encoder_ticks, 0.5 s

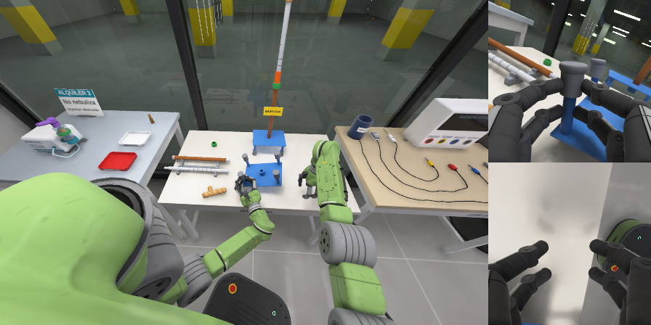R joints -15 20 56 23 137 123 -57, 601 -59 797, 0 0 -100, -87 -49 0, 46, tips 19 -31 147, 18 31 147, -18 31 147, -18 -31 147. L joints -27 -30 52 53 -70 -84 -120, 529 235 794, 73 69 -1, 65 -68 35, 15, tips 18 18 145, 18 -13 144, -18 -13 146, -18 11 145. Torso joints 615. Base. Camera 105 34 1460, 60 28 -75, 42 -91 0
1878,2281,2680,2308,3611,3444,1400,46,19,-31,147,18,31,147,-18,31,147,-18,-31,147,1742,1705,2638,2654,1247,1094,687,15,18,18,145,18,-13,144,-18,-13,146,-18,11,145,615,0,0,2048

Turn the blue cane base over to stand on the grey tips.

1878,2280,2681,2308,3611,3444,1400,46,19,-31,147,18,30,146,-18,31,146,-18,-31,146,1725,1644,2614,2778,1190,1217,993,0,18,-19,122,18,30,111,-18,37,105,-18,-36,105,616,0,0,2048
